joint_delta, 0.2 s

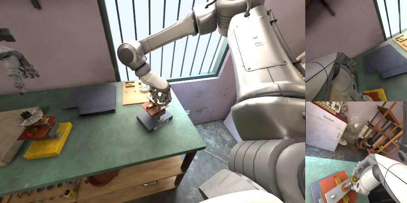R joints 114 60 -116 102 -57 102 10, 468 -249 154, -2 -1 -100, -77 -64 2, 15, tips 16 35 134, 26 65 135, 7 67 135, -11 45 60. L joints 77 57 -44 115 67 -99 66, 658 190 276, 0 0 -100, -100 0 0, 104, tips 9 10 133, 25 -112 135, 6 -113 135, -11 -113 131. Torso joints 628. Base. Head -27 41. Camera 131 -39 496, 67 -35 -65, -46 -89 0

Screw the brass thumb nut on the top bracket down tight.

R501498503504489503484501t500499500i500501500m500501500r500499501
